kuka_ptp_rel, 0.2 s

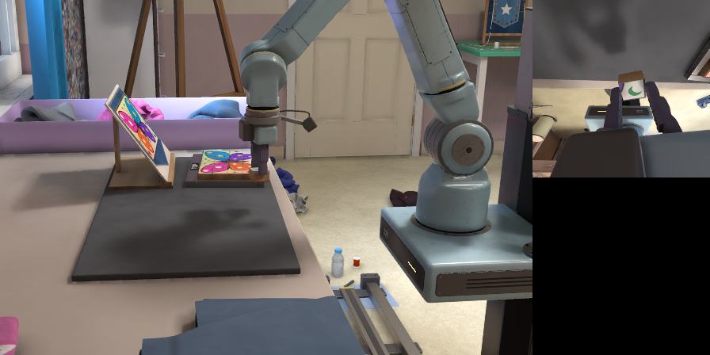R joints 1 18 9 119 -17 50 -16, 470 44 97, 0 0 -100, 23 -97 0, 31. Torso joints 375. Camera 625 1346 482, -12 -95 -30, -99 12 1

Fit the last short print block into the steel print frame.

PTP_REL {A1 6.32, A2 -0.52, A3 -1.96, A4 0.47, A5 1.56, A6 -0.26, A7 -5.69}
GRIP(26.8)
